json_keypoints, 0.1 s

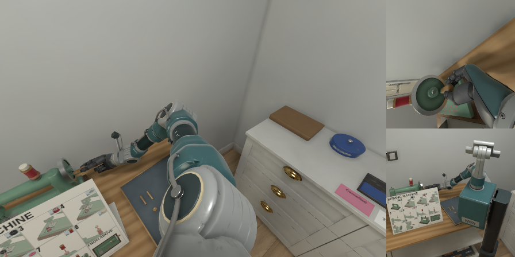R 606 -401 138, 69 72 -1, 57 -55 -61, 13, tips 15 33 125, 24 61 125, 6 61 125, -10 43 56, -22 42 51. Base. Head -80 43. Camera 67 -88 753, 13 -72 -68, -99 -17 0
{"arm": {"points": [522.6, -487.9, 138.8, 596.1, -392.1, 147.9, 614.9, -410.3, 128.0], "thumb": [15.5, 33.1, 124.5], "index": [24.0, 60.7, 124.9], "middle": [5.9, 61.3, 125.1], "ring": [-10.5, 42.6, 56.0], "little": [-22.0, 41.5, 50.7]}, "base": [0.0, 0.0, 0.000], "head": [-1.398, 0.745]}

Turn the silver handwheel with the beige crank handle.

{"arm": {"points": [522.8, -488.2, 139.0, 600.0, -395.9, 144.5, 611.6, -407.1, 132.5], "thumb": [16.0, 38.1, 123.0], "index": [23.5, 58.2, 124.4], "middle": [5.9, 57.8, 124.1], "ring": [-10.7, 42.6, 55.8], "little": [-21.4, 41.0, 51.4]}, "base": [0.0, 0.1, 0.000]}
